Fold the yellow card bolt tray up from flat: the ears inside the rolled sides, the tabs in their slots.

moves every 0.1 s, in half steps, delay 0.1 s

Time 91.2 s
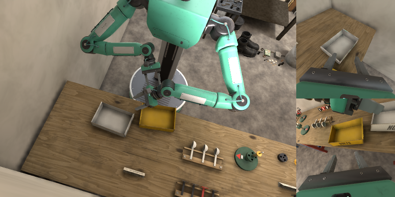C563 R540786409526570433404525489059e440773467 L511779373427567487482500598060e644744367

L502498504500500500500
hold
hold
hold
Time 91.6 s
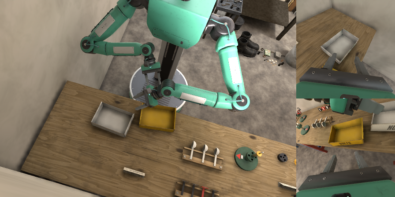C563 R540786409526570433404525489059e440773467 L512779373427567486482500598060e644744367

hold
hold
hold
hold
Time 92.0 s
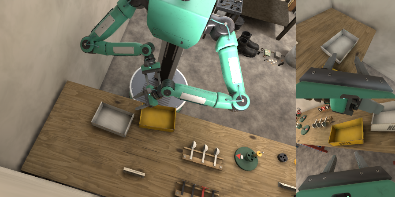C563 R540786409526570433404525489059e440773467 L512779373427567486482500598060e644744367

hold
hold
hold
hold
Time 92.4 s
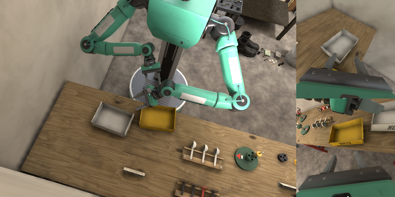C563 R540786409526570433404525489059e440773467 L512779373427567486482500598060e644744367

done
